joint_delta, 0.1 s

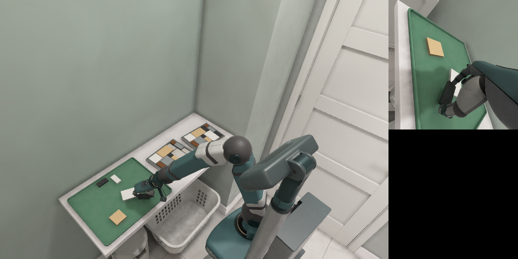R joints -32 17 123 1 -20, 488 275 50, 17 -14 -98, 67 75 1, 35, tips 15 13 125, 16 82 125, 7 44 68. Torso joints 594. Base. Camera -173 604 1109, 55 -52 -65, -64 -76 7

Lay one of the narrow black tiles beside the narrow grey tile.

R558475513512501485t500505500i500496500m500500500 B500500500
